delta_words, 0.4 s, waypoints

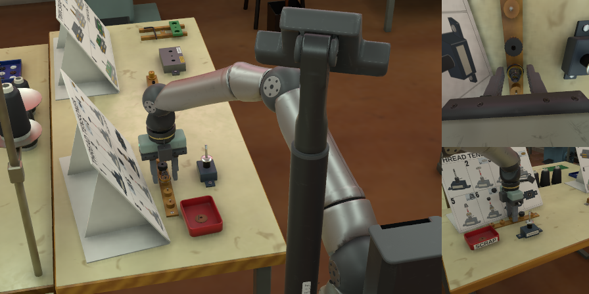R -157 1114 1463, 0 100 0, 97 0 24, 39. Camera 1143, -1 57 82, 100 2 0

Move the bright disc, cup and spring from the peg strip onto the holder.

R up 1 tipaway 0 close 39
